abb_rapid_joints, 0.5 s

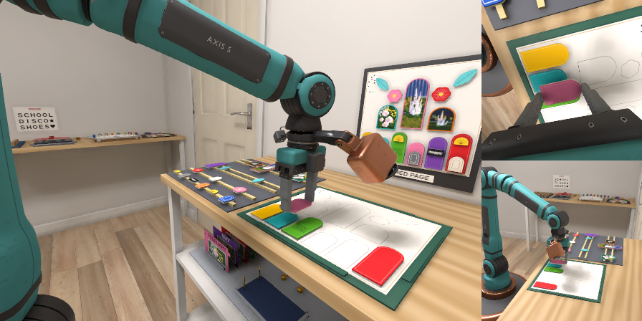R joints 55 -3 115 1 69 69, 371 -442 50, 1 1 -100, 82 -57 0, 73. Base. Camera -111 -457 249, 93 29 -23, 30 -96 1
MoveAbsJ [55.3,-3.3,114.6,0.8,68.7,69.0], vmax, fine, tool0;
g_MoveTo 72.9;
Set_base [0.0,0.0,0.0];

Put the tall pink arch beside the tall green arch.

MoveAbsJ [63.8,-2.0,114.9,0.2,67.1,60.7], vmax, fine, tool0;
g_MoveTo 68.0;
Set_base [0.0,-0.3,0.0];
